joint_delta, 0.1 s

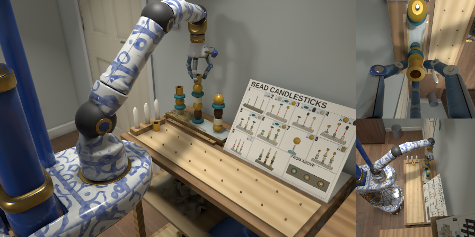R joints 5 40 32 68 -21 77 -125, 597 126 250, 0 0 -100, -88 48 0, 39, tips 0 -27 146, 24 14 146, -24 14 147. Torso joints 502. Base. Camera -252 -702 688, 58 66 -47, 74 -67 -4

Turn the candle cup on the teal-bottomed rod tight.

R529513557501460508243491t500505500i496498500m505497499
